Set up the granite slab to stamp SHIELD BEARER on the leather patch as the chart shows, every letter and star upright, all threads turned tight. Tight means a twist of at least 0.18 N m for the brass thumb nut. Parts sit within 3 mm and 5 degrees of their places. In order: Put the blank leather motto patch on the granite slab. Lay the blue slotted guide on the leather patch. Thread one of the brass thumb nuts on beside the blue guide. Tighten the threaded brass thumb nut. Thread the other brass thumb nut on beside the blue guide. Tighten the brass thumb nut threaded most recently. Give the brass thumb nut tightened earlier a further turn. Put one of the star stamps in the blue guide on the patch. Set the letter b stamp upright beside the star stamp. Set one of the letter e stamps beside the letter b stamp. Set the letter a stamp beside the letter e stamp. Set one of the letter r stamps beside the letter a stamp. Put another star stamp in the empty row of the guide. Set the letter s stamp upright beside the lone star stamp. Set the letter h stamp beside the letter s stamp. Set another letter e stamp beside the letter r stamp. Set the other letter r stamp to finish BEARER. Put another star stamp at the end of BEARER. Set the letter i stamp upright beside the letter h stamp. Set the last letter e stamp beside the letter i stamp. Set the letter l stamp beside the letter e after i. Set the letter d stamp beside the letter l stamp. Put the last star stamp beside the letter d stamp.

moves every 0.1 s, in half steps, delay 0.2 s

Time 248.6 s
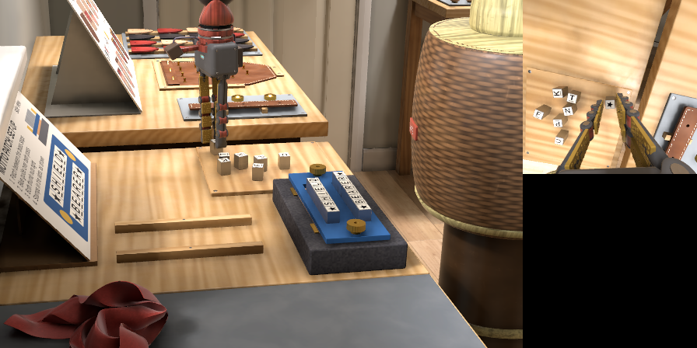C521 R481630639500600500458500591024e535470641

hold
R502496502500500500493
R502496502500500500504
hold
hold
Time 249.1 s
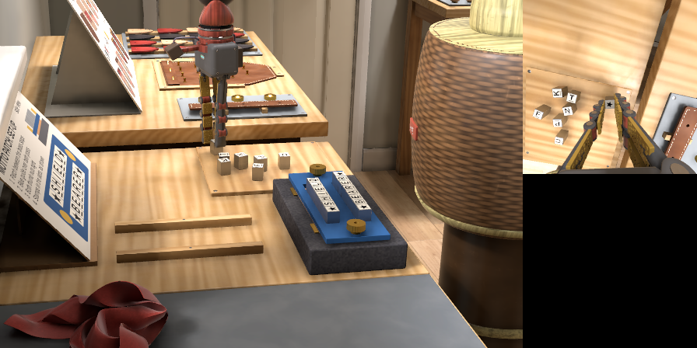C521 R482630639500600501458500591018e535471641

hold
hold
R504496502
hold
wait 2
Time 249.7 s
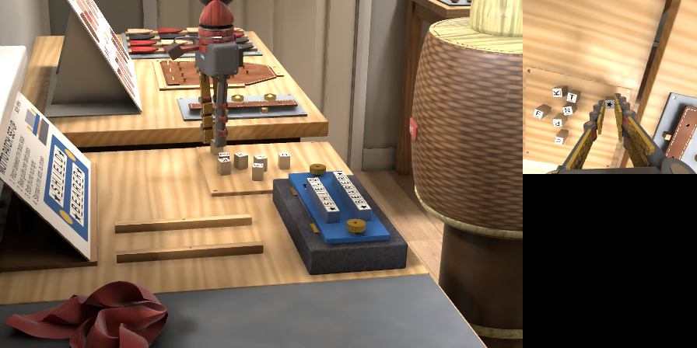C521 R482630639500600501458500591018e535470641

R500466502
R502434500
R507410490498494500500
R521412473498484500500
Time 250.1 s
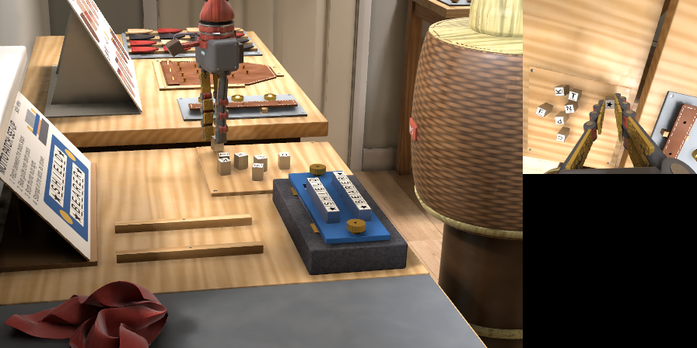C521 R481626639500600501458499591018e537469641

R533438446500470500500
R546470424500456498500
R554492411500448498500
R553496409500448498500
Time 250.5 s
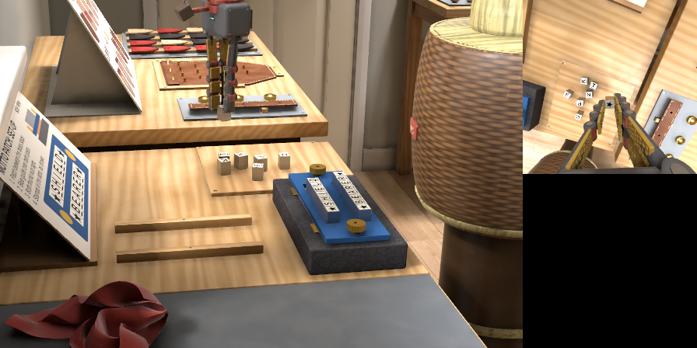C521 R487611631499600500444499583018e547457638

R556498411498448498500
R556498411498448498500
R556498411498448500500
R556496411498448500500
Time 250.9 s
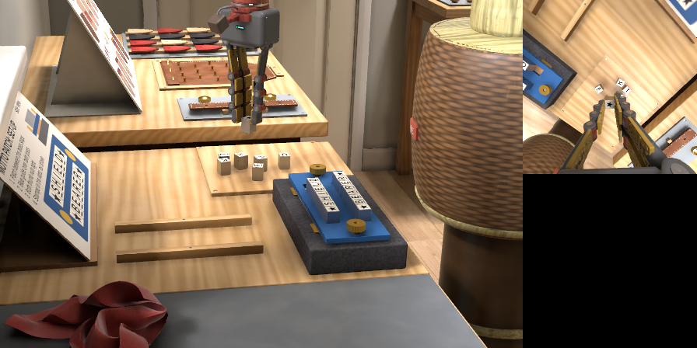C521 R498611611500600501417499556018e553454627

R555496409498448498500
R555498409498448498500
R553498409498448498500
R554500413496450498500
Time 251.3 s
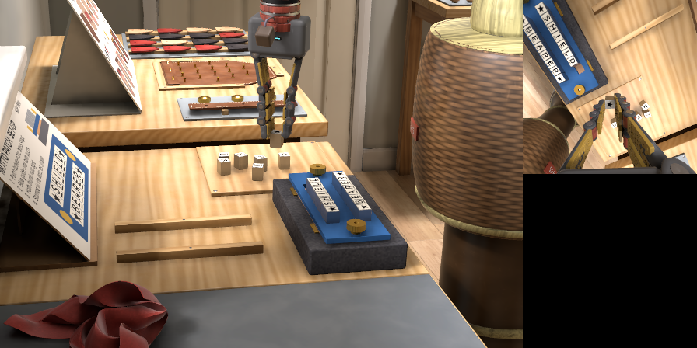C521 R510611592500600501402499521018e559453617

R546506426496456498500
R535512444498466498500
R519508471498482500500
R508502492498494500500
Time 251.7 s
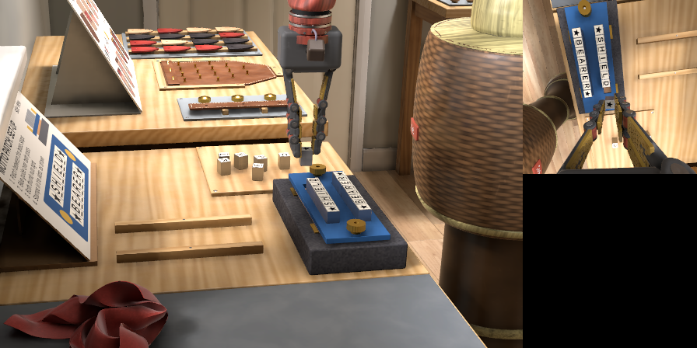C521 R521612573500600501401500485018e565454605

hold
hold
R502502500
R502506498502500500500
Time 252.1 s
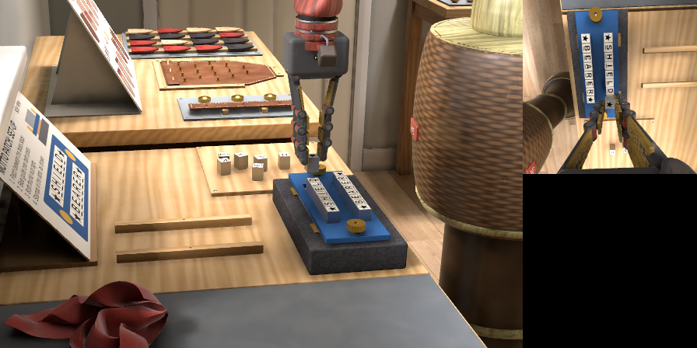C521 R521613572500600500402500482018e565454605

R500510500
R500512502
R502516502500500502500
R502518502
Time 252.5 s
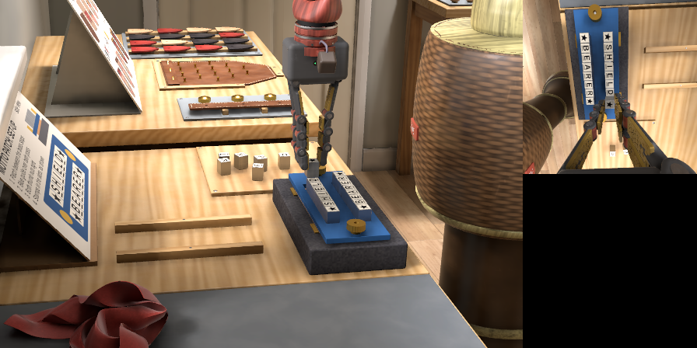C521 R521615572500600501402500482018e564455603

R500514502
R500508502
R500502502
R500500502
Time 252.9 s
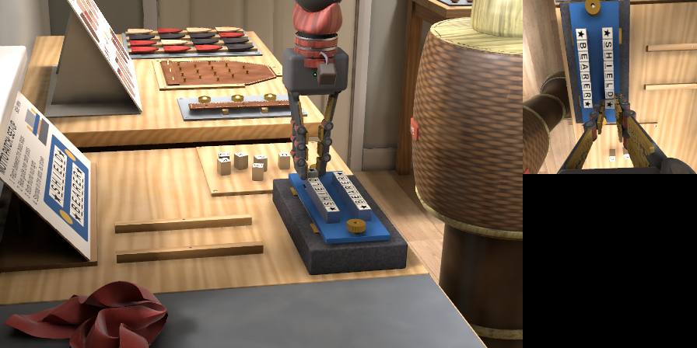C521 R521619572499600501402500482018e562458602

R500500502500502500500
R502502502
R502504502
R502504502498498500500
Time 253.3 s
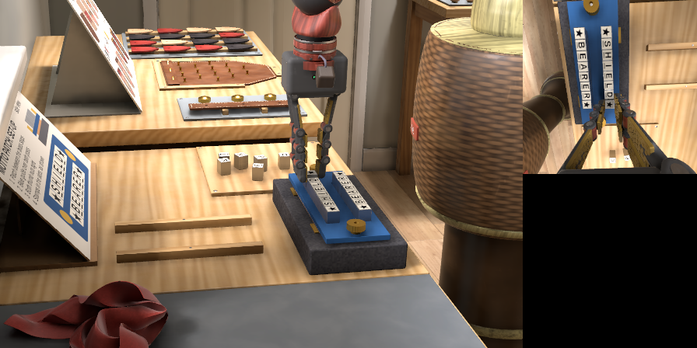C521 R521620572500600501401500483018e561459601

R502502502
hold
hold
R502498502502500500511
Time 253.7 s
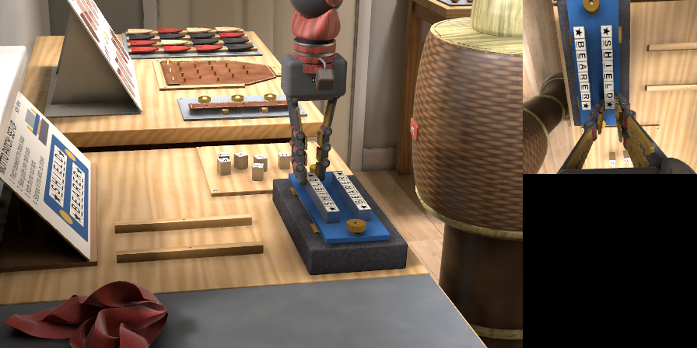C521 R521621572500600500402500482018e561460601

hold
hold
hold
hold
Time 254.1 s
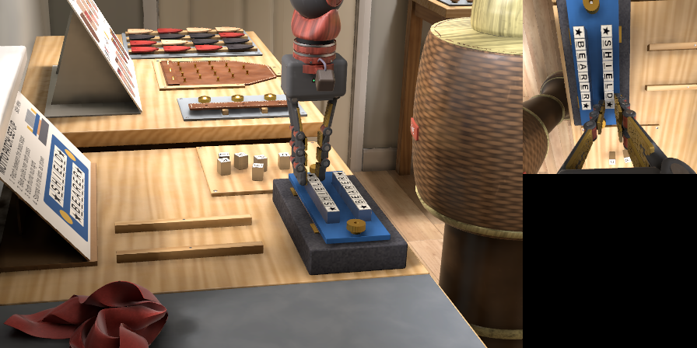C521 R521621572500600501402500482018e561460601

hold
hold
hold
R504478500
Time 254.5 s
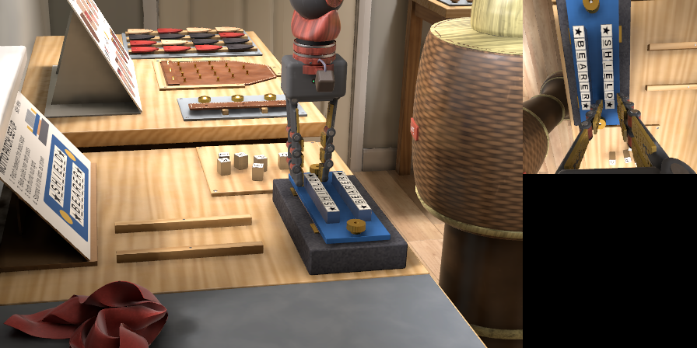C521 R521621572500600501402500482029e561460601

R504446498498500500500
R513422481498500500540
R528420455498500500540
R539432434500500500540
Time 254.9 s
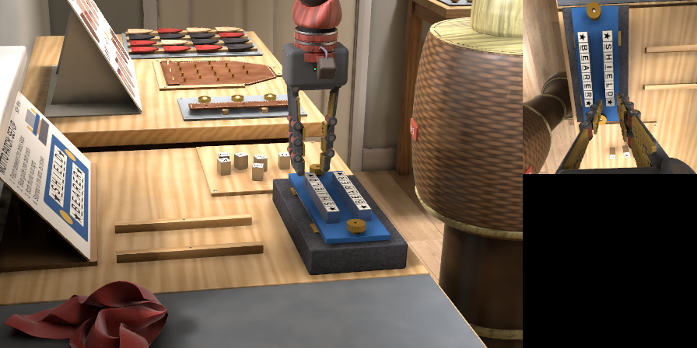C521 R522615571500600501402500482029e563457603

R540448430500500498540
R531466448500500498540
R515484477500500498540
R504494498498500498540
